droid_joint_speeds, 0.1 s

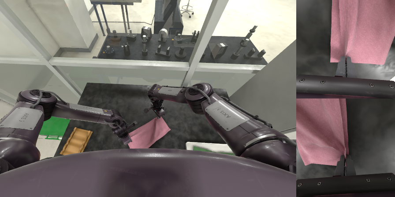R joints 64 -4 -125 39 -59 10 20, 459 -76 818, -16 -10 -98, 83 52 -19, 3. L joints 62 33 -124 95 -42 -21 90, 291 142 819, -9 -5 -99, -84 -53 10, 2. Torso joints 925. Base. Head 0 58. Camera 126 1 1622, 53 0 -85, 0 -100 0

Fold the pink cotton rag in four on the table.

[-0.01, -0.01, -0.01, -0.06, 0.00, 0.04, -0.04, 0.95, -0.02, -0.01, 0.00, -0.04, 0.02, 0.01, -0.02, 1.00, 0.000, 0.000, 0.000, 0.00, 0.00, 0.00]
